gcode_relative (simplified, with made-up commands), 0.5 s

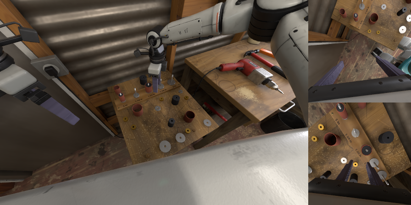R 542 -116 847, 0 -2 -100, 90 -44 0, 53. L 370 250 989, 0 0 -100, -64 -77 0, 128. Base. Head -12 55. Camera 141 -15 1276, 56 -12 -82, -21 -98 0

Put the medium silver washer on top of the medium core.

T1 G91 G1 X-85.1 Y-81.8 Z-4.4 A-2.2 B1.3 C-3.6 S52.8
